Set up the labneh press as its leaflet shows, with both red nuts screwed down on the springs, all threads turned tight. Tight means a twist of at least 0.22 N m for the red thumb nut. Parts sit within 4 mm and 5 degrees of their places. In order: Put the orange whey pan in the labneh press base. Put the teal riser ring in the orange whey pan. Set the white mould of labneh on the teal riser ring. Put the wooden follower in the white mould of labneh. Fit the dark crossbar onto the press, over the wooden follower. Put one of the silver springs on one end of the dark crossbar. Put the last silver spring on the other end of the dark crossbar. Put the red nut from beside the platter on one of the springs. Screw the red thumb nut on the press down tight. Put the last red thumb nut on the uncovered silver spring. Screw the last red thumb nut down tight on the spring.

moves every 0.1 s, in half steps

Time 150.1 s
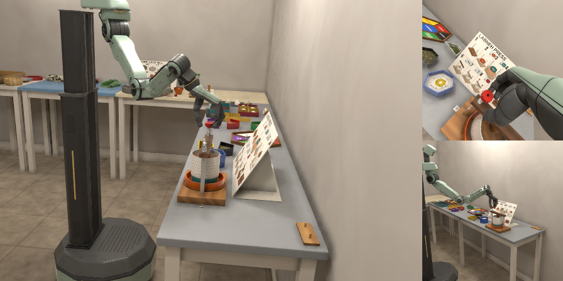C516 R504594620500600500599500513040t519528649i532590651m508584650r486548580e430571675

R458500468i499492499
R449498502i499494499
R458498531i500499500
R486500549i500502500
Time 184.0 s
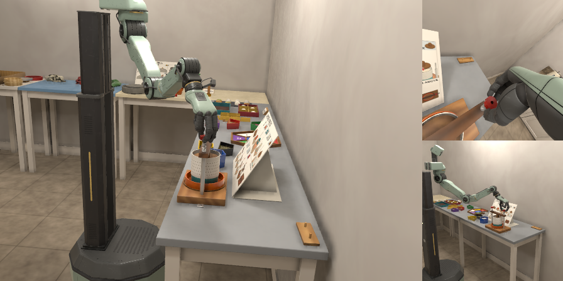C516 R502594573501600500543500410032t518528649i531579650m508579650r486552568e446569668

Rt501498500i500505500r500499506
Rt501501500m500503500r500499506
R500496508t500502500r500499506
R498494518t500502500r500498505
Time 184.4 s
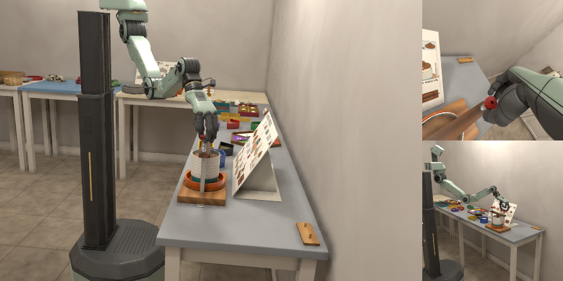C516 R502594573501600500543500410038t519527649i531584650m508584650r486550575e446569669

R487496515501498501500r500498504
R468498498501492501500
R454500492500488500500
R448500500500486500500
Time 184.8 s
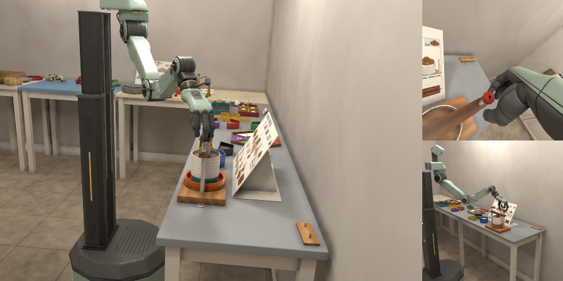C516 R497593574500600500548499412041t519528649i532591651m508585650r486548579e443571669

R458500520501486501500i498491499
R479502539501486501500i498487499
R507502545503486500500i499486498
R531500545503484500500i501488498
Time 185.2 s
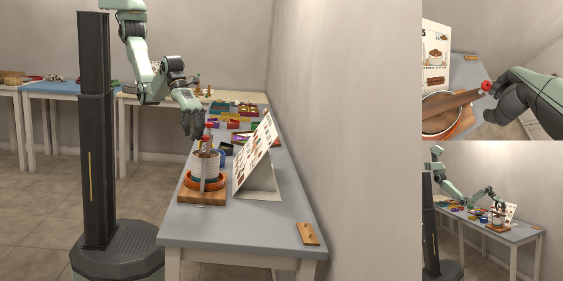C516 R490593579500600500556500417036t519528649i528581650m508584650r486548579e439576671

R547502541500482500500
R547506530501484501500i502502501
R549510520503484500500i501505501
R548510501503484500500i501506501m502510504
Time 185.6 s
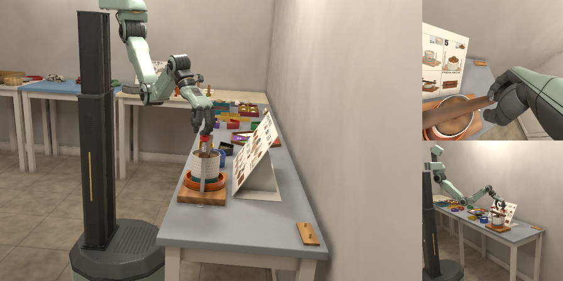C516 R500592586501600499565499424031t519528649i530579649m507577647r486548579e442577673

R534510481501484501500m502511504
R517506462501486501500m501510503
R496498455501486499500m500501500
R477496458501486499500m499497499
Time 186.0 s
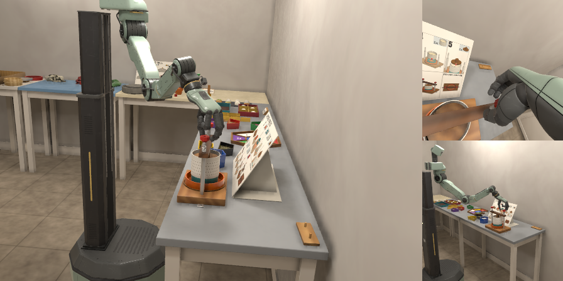C516 R504594580500600500573501432039t519528649i531584650m509588651r486548579e443569667

R468498461499486499500
R463500461499486499500
R460500469500488500500m499495499
R451498480500488500500m500499500
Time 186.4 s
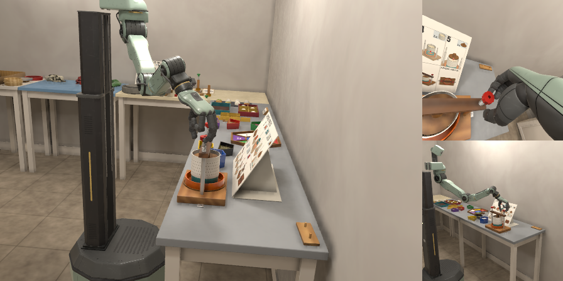C516 R498593572500600500580500440040t519528649i532590651m508584650r486548579e439563661

R455500502500488500500i499493499
R467502526500486500500i499490499
R486502544500486500500i499488499
R510500554501484501500i501487498
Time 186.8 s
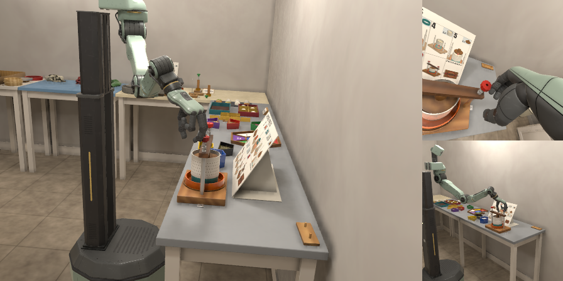C516 R489593573501600499584499447038t519528649i528585650m508584650r486548579e434567662

R530502560501482501500i501493499
R535504552501482501500i502502500
R540508539503482500500i501504501
R545510521503484500500i501506501m502511503
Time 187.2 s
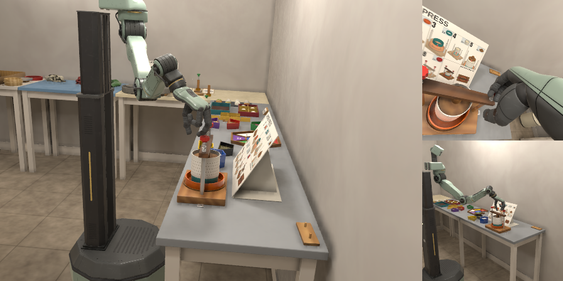C516 R495592584501600499590499457030t519528649i530579649m507575647r486548579e436571665

R542510498503484503500m501513504
R532508473501486501500m501512504
R514500456500486500500m500502500
R494498453500486500500m500497499
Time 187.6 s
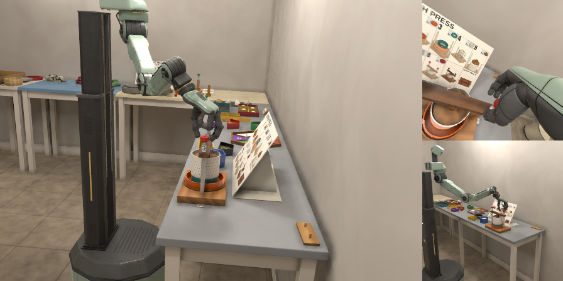C516 R502594579500600500595500468039t519528649i531584650m509588651r486548579e440561660

R488496464500490500500
R493498484m499497499
Rm499496499
R500500500499500499500
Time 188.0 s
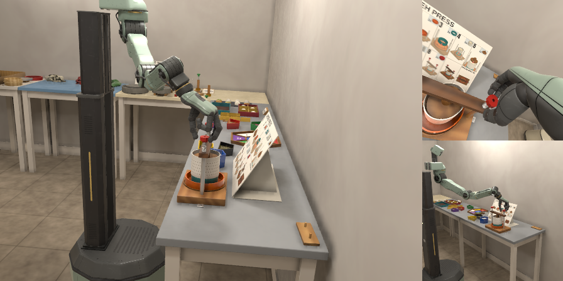C516 R501594575500600500596501472038t519528649i531584650m508586650r486548579e440554656

hold
Rm500497500
R495498489
R488498470m500496499
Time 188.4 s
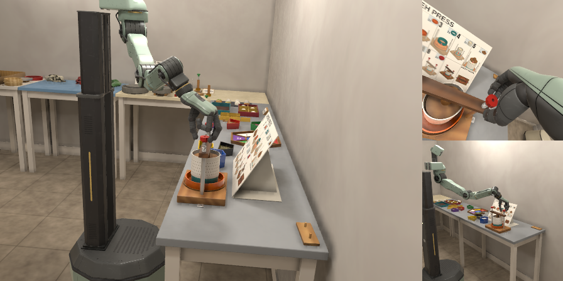C516 R500594574500600500596500472038t519528649i531585650m508585650r486548579e439553656

R474500464
R460500469m500501500
R455500490i499495499
R460500519i499492499
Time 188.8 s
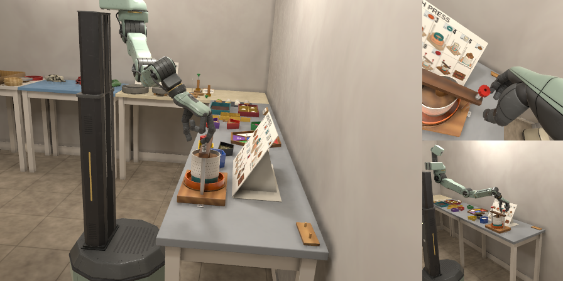C516 R494594568500600500596499472040t519528649i530591651m508583650r486548579e436549652

R473500542i500490499
R496500559i501489499
R514502570i503493499
R527504563
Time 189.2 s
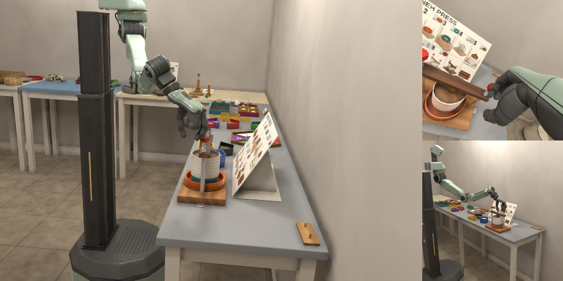C516 R490593577501600499596499470032t519528649i530578649m507580649r486548579e434563659

R538508549i501504501
R546512531i500505501m502510503
R545512507m501512504
R536510480m501513504
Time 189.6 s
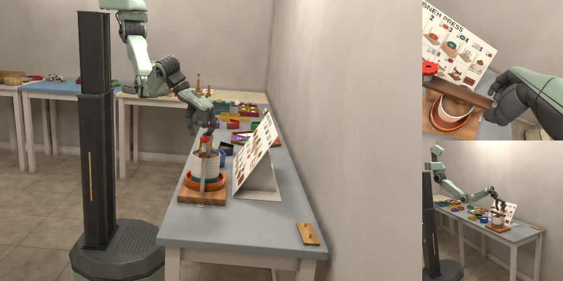C516 R499594584500600499596499472036t519528649i531583650m509582649r486548579e438566662

R521502461i500501500m500508502
R503498453m500501500
R487496452m500497499
R481496451m499495499
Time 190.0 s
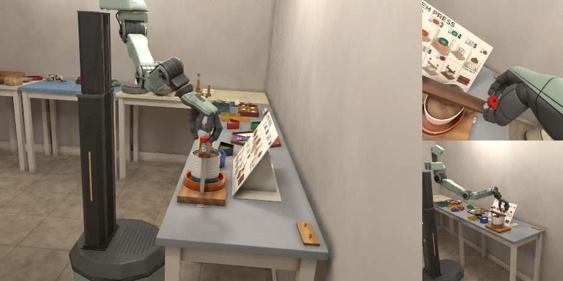C516 R500594574500600501596500472039t519528649i531585650m509588651r486548579e439554656

R474498455
R458500465
R452500485i499494499
R457500513i499493499
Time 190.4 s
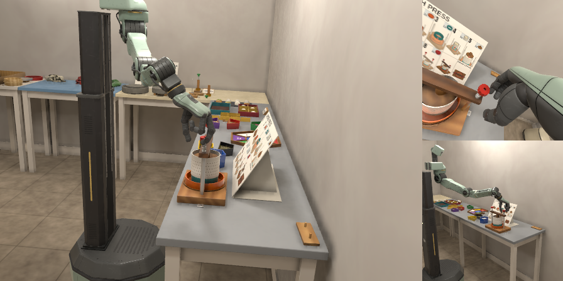C516 R493594567500600500596500472039t519528649i531587650m508584650r486548579e436547652

R468500536i500494499
R492500546i500496499
R517502550
R531502553i501503501
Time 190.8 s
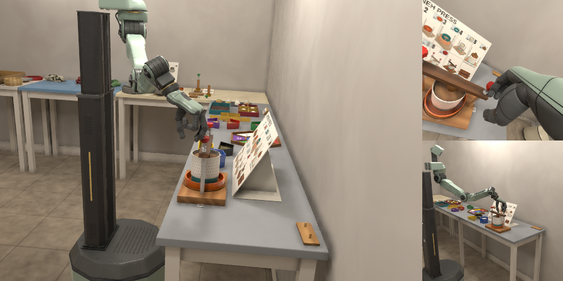C516 R490594575501600499596499471034t519528649i529577648m507584650r486548579e433561658

R534504559i502506502
R545508554i501505501m502507502
R559510535m502512504
R555510500m502513504
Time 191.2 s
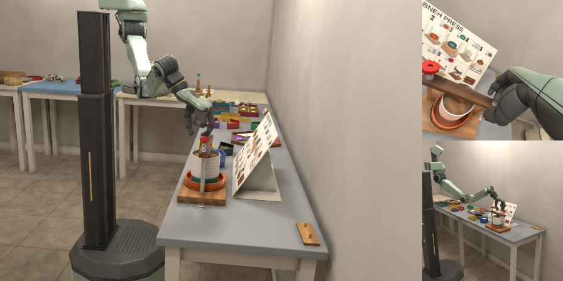C516 R498594585501600499596499472036t519528649i531584650m508582649r486548579e437567663

R538504464m501505501
R506498451m500499500
R480496453m499497499
R473496454
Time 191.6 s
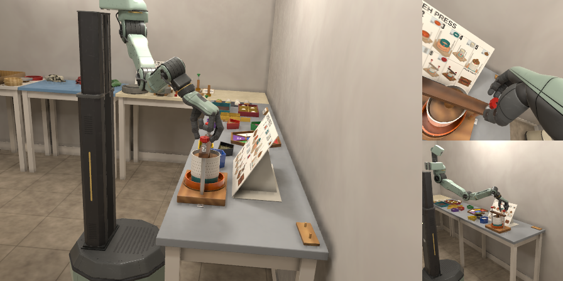C516 R501594576500600501596500472039t519528649i531584650m509587650r486548579e440556657

R480498453m499497499
R474500455
R458500465i499496499m500499500
R452500487i499494499
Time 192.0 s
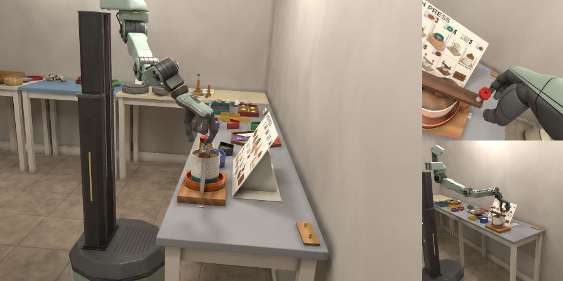C516 R496594567500600500596500472040t519528649i531589650m508584650r486548579e437546652

R457498516i499493499
R471498536i499494499
R497500547i500496500
R523502550
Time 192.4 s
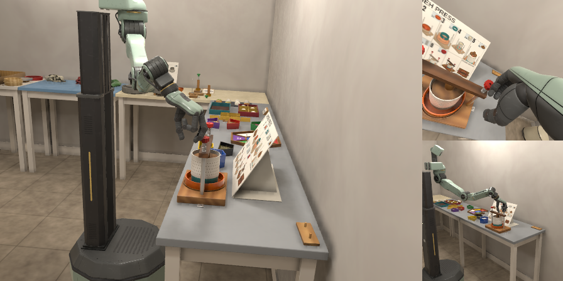C516 R489594573501600499596499471035t519528649i529578649m508584650r486548579e433558656

R531504553i501503501
R534506559i501507502
R547508555i501505501m502508503
R560512537m502511504
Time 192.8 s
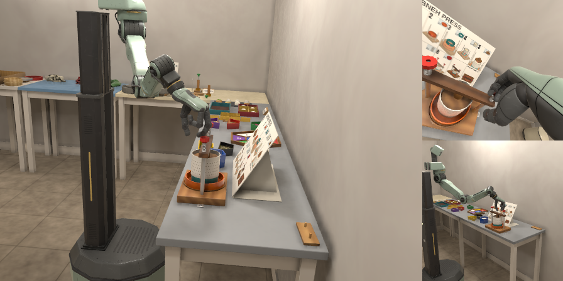C516 R494593583501600499596499471032t519528649i530583650m507576647r486548579e436567663

R555510497m502513505
R535504461m500504501
R503498448m500499500
R479496454m499497499
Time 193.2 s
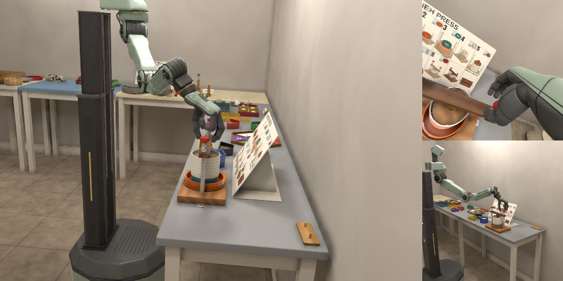C516 R503595578500600501596501472038t519528649i531584650m509587651r486548579e440559659

R478494471
Rm499497499
Rm500495498
R499500499m500494498
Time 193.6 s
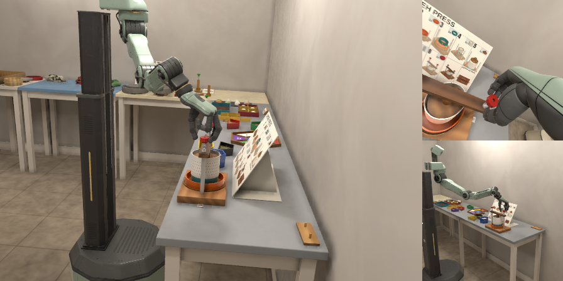C516 R500594575500600500596500472039t519528649i531584650m508587651r486548579e439555656

Rt500501500i500497500m500497499
R507498499t500505500i500498500
R518500496m500499500
R518500496t500505500
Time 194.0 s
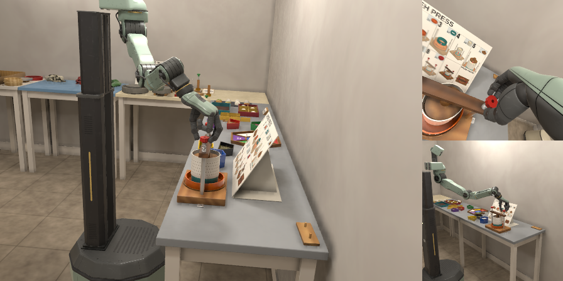C516 R502594574500600500596500472033t519531649i531582650m508585650r486548579e440553656

Rt500501500
Rt501507498i499495499m500496499
Rt502518495i499490497m500491497r500501497
Rt503529491i498486496m499487495r500500496
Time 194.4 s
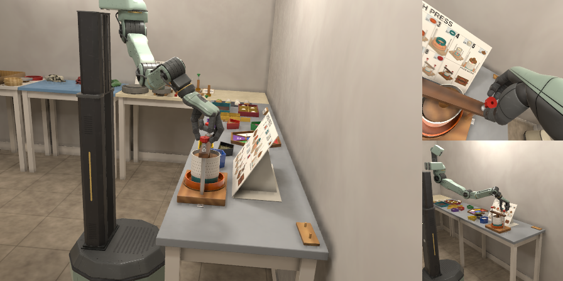C516 R502594574500600500596500472029t520531649i530578649m508582649r486549579e440553656

Rt503532489i498487496m499488495
R507498499500512500500m499491497r500500497
R507498499500524500500r500500497
R507498499499532499500r500500497
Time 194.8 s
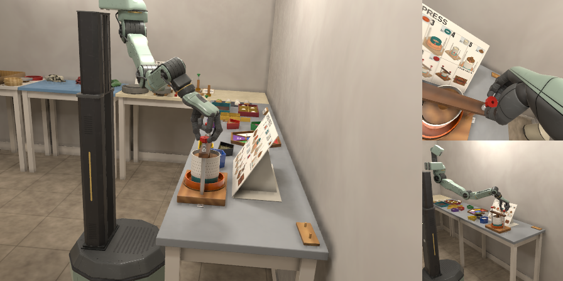C516 R502595574500600501593501464025t518533648i530576649m507578648r486549574e441556658

R506498497499536499500t505531490r500501497
R506498497499524499500r500501497
hold
R507498496500502500500t508531490r500501497
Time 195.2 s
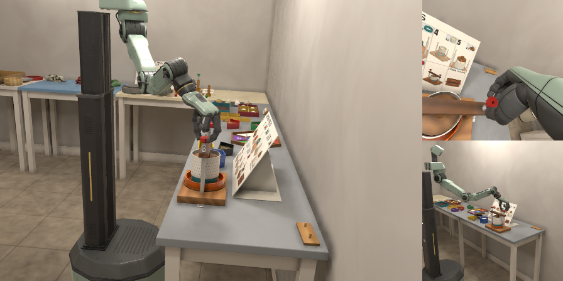C516 R502595574500600500586500449025t516533648i530575649m507579648r486550570e441562661

hold
hold
R506498497499520501500t508531489r500501499
R506498497500536500500
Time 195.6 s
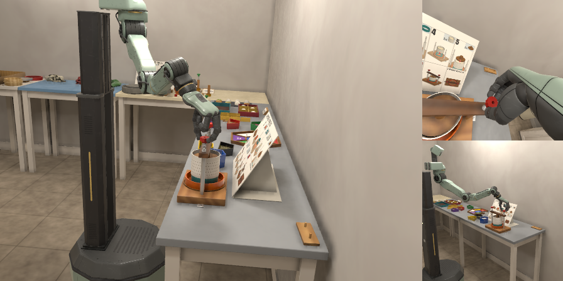C516 R502595574500600501583501444025t517533648i530575649m507579648r486551568e442563662

R504498496499542499500
R504498496497544500500
R504498496499544501500
R503498494500542500500
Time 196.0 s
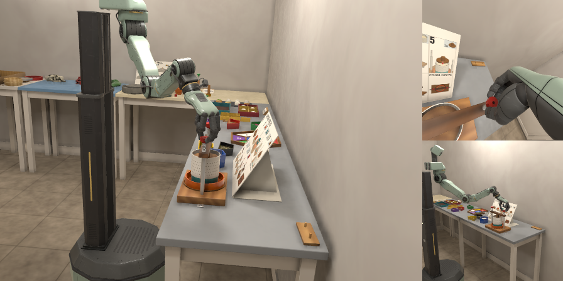C516 R503595574500600501561501421024t517534648i530574648m508580648r486551568e444568667

R502498496500542500500t509530490m500489496
R502498496499544501500
R502498496499544501500
R499498496499544501500
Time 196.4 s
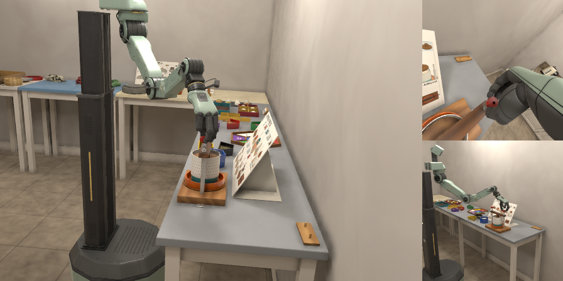C516 R503595574500600501534501406023t516535648i530573648m508580648r486551568e448569670

R499498496500544500500
R497498497500542500500
R496498496499526501500t512529490m499486495
R496498496499512501500
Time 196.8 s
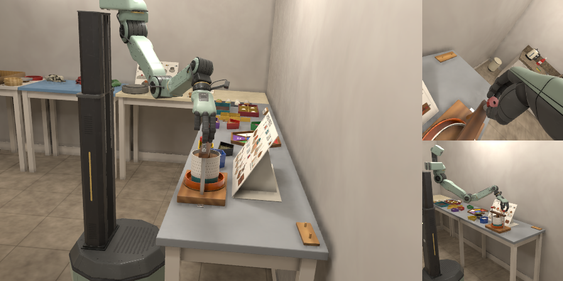C516 R504595574500600500509500400023t515535648i530573648m509582649r486551568e452567671

R494498497
R499500499500500500500t514529490
hold
hold
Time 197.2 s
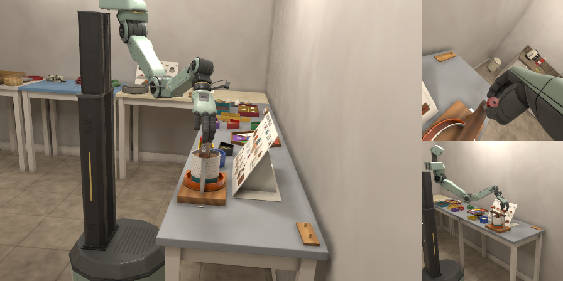C516 R504595574500600500509500400023t515535648i530573648m509582649r486551568e452568671

Rt515529489
hold
Rt514528491
Rt507514497i499496499m499493498
Rt499500500i500499500m500499500
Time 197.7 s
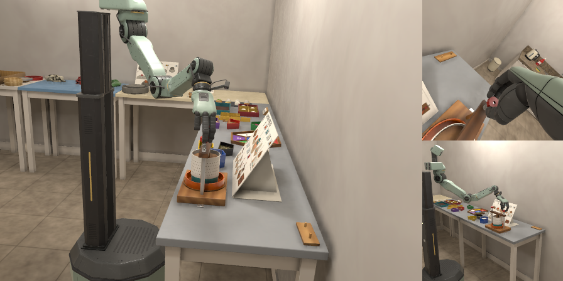C516 R504595574500600500509500400024t516535648i530573648m509582649r486551568e452568671

Rt499500500i500501500m500501500
Rt501500500
Rt501500500i500502500m500501500
Rt502499500i500502500m500502500
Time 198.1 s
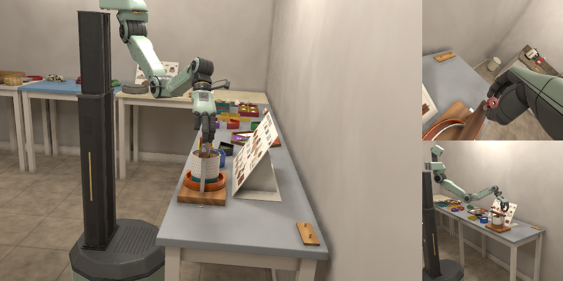C516 R504595574500600500508500400028t514532648i531575649m509583649r486551568e453567671

Rt502495499i500506500m500506500r500499501
Rt504492500i500511501m500507501r500498506
Rt504493500m500504501r500497508
Rt503497501r500498508
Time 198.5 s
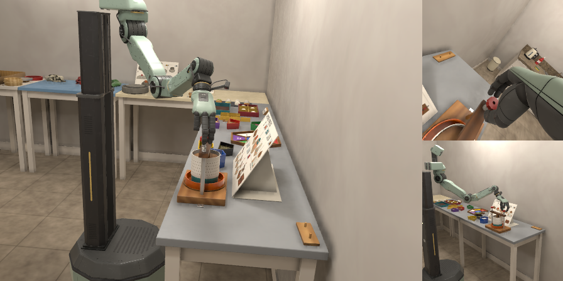C516 R503595574500600500508500400043t518526648i531585649m509590650r486549573e452567671

Rm499499500r500499506
Rm499498500r500500504
Rm500497500
Rm500498500
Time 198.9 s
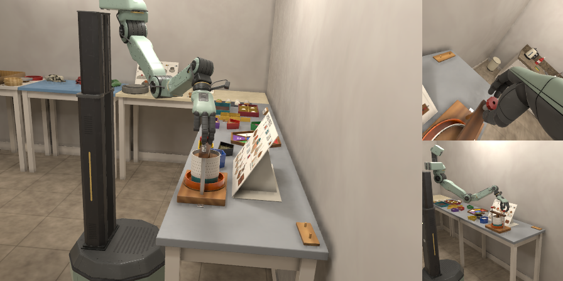C516 R503595574500600500508500400043t519525649i531587650m508588650r486548579e453567671

hold
hold
hold
R501478501t500498500i500503500m500502500
R500456503499498499500t500494500i500506500m500506500
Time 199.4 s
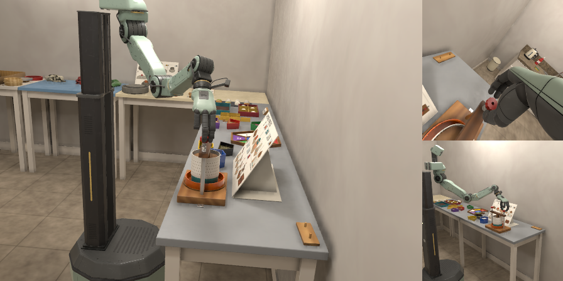C516 R504591574500600500508500400045t519524649i531588650m508588650r486548579e453567671

R494446511492500494500t500491500i500509500m500509500
R487450524486504491500t500489500i500510500m500511500
R478458535480502488500t500489500i500511500m500511500
R473468542479500487500t500490500i500510500m500510500
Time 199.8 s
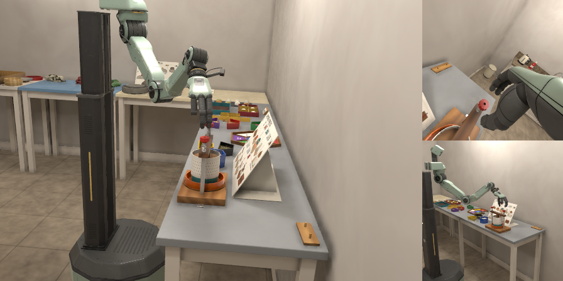C516 R500581579508599488507487401070t519512649i531601650m508601650r486548579e450573675

R468474547481500485500
R465476550479498484500
R469484543479498487500
R481494526485498490500
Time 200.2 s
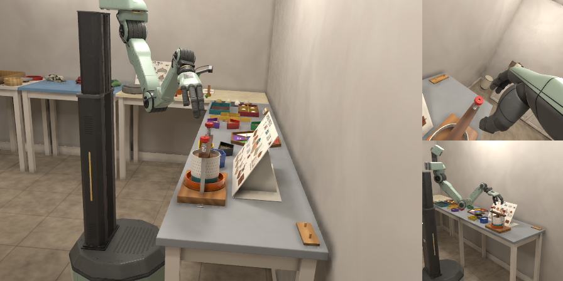C516 R494576588519594472505471405080t519507649i531605650m508606650r486548579e443588686

R491498511490498493500
R497500503
hold
hold
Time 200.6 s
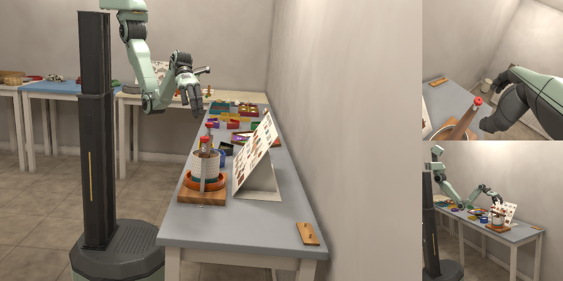C516 R494576589521593470505468405080t519507649i531605650m508606650r486548579e441591688

hold
hold
hold
hold
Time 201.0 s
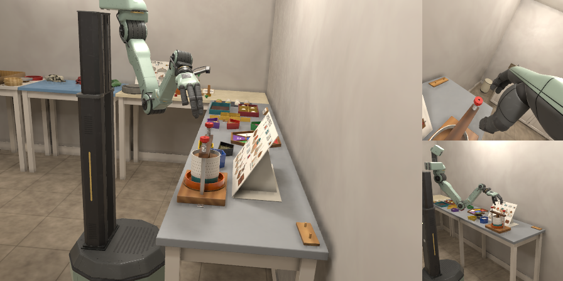C516 R494576589521593470505468405080t519507649i531605650m508606650r486548579e441590688

hold
hold
hold
hold
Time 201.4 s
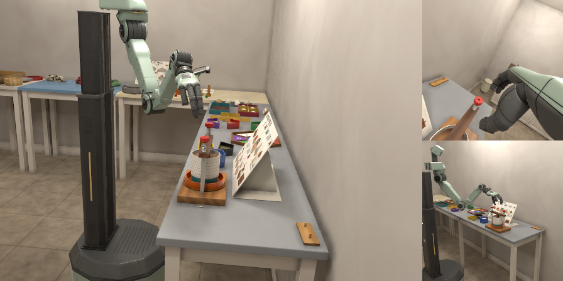C516 R494576589521593470505468405080t519507649i531605650m508606650r486548579e441590688

hold
hold
hold
hold
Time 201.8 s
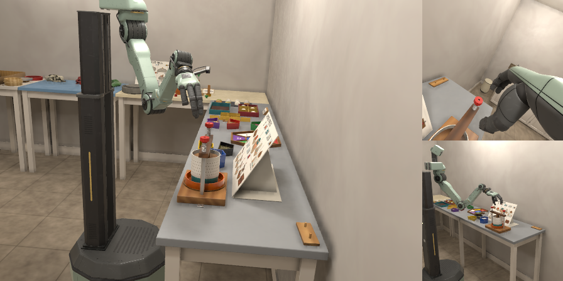C516 R494576589521593470505468405080t519507649i531605650m508606650r486548579e441590688

done
